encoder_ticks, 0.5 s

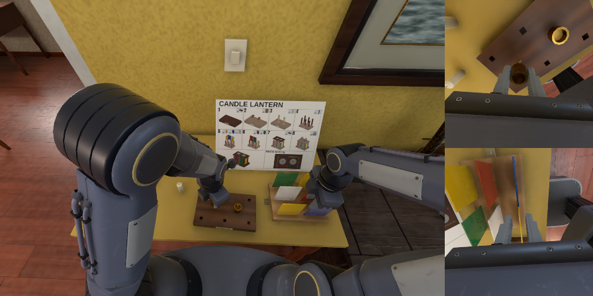R joints 7 4 1 130 -27 48 -77, 308 -265 954, 0 0 -100, -100 0 0, 22. L joints -59 41 -34 124 8 31 155, 323 48 885, -1 0 -100, -74 -67 0, 27. Torso joints 520. Base. Camera 48 3 1528, 62 3 -78, 5 -100 0
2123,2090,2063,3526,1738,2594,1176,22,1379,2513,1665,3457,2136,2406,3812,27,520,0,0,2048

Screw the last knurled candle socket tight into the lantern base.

2123,2091,2063,3526,1737,2592,1176,22,1343,2557,1625,3464,2233,2381,3822,19,521,0,0,2048
